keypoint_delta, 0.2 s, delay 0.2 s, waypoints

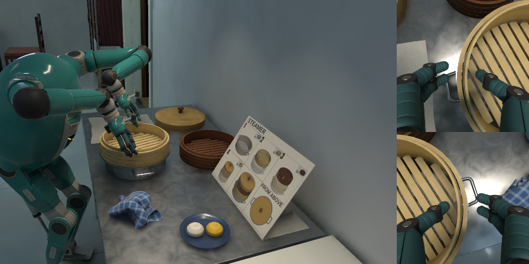R -223 610 1134, 47 88 5, 11 0 -99, 43, tips 0 -30 145, 12 30 146, -12 31 146. L -257 613 1408, 46 89 6, 12 0 -99, 42, tips 0 29 145, 12 -30 146, -12 -30 146. Base. Camera 764, 2 42 91, 100 -6 0

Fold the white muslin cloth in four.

R512444543502503496450521492t500498501i500501501m500500501 L520445530496504500464516500t500503501i500499501m500499501 B500500500
